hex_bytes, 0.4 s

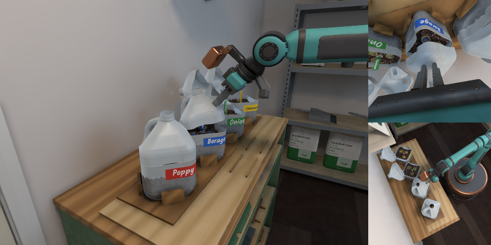R 108 201 712, -56 75 35, -53 0 -85, 14. Camera 436, -1 36 93, 100 2 0

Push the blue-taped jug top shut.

90A803887800800800E02
